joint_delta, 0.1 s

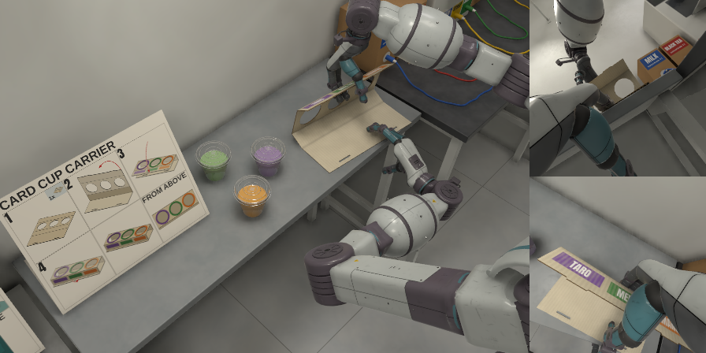R joints 105 21 -60 71 65 -105 40, 834 -67 972, -55 -2 -83, 83 3 -55, 71, tips 21 13 154, 30 106 155, 6 103 154. L joints 83 17 -97 100 -44 -92 98, 736 -127 802, 85 4 -53, -53 -1 -85, 119, tips 22 14 152, 30 -131 153, 6 -131 154. Torso joints 400. Base. Camera 27 805 1982, 53 -38 -76, -58 -82 0

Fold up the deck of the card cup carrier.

R490548488612506518560498t500500500i500495500m500500500 L494500504495525509499490t500500500i500519504m501533501 B500500500
